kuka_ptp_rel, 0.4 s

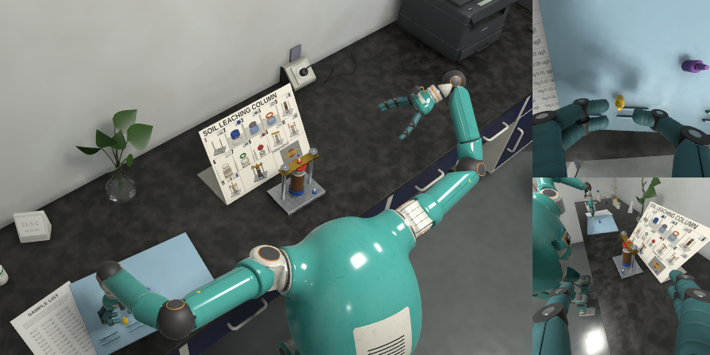R joints 46 85 25 83 137 -108 38, 417 -379 1145, 9 83 -55, 100 -8 4, 126, tips 0 -75 146, 12 74 147, -12 74 147. L joints 100 139 -104 103 -73 69 -103, 221 643 870, -3 1 -100, 11 -99 -1, 28, tips 0 22 129, 12 -23 130, -12 -23 130. Torso joints 397. Base. Camera -676 599 2467, 59 -28 -76, -40 -92 2

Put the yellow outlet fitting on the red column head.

L: PTP_REL {A1 -0.50, A2 -1.64, A3 -3.59, A4 -0.05, A5 -0.36, A6 -4.31, A7 0.24}
L: GRIP(20.9)
L: SET_thumb({thumb_x 0.0, thumb_y -2.3, thumb_z -1.5})
L: SET_index({index_x 0.0, index_y 3.7, index_z -1.3})
L: SET_middle({middle_x 0.0, middle_y 3.7, middle_z -1.3})
